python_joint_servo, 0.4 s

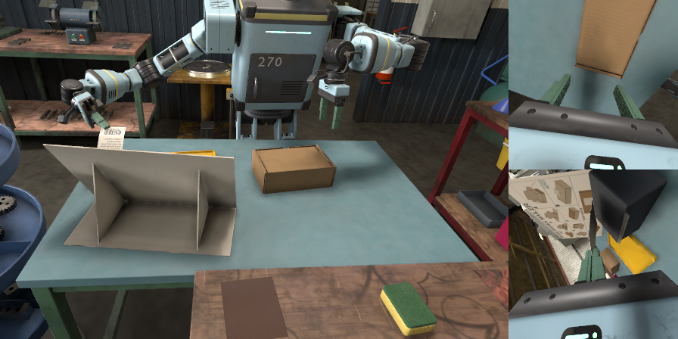R joints -3 50 48 67 121 -88 18, 333 -637 151, 74 61 -30, -39 2 -92, 0. L joints 106 25 -85 104 83 -93 -7, 462 70 215, 10 1 -99, -99 -8 -10, 80. Torso joints 471. Base. Camera 1366 -362 627, -83 18 -53, 18 98 6
right.servo_j([-0.054, 0.878, 0.837, 1.172, 2.112, -1.532, 0.315])
right.gripper.move(0.000)
left.servo_j([1.845, 0.431, -1.491, 1.816, 1.449, -1.628, -0.116])
left.gripper.move(0.080)
torso.move(0.471)
base.move(0.000, 0.000, 0.000)

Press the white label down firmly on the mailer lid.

right.servo_j([-0.091, 0.827, 0.865, 1.311, 2.104, -1.484, 0.374])
left.servo_j([1.845, 0.433, -1.490, 1.819, 1.448, -1.627, -0.116])
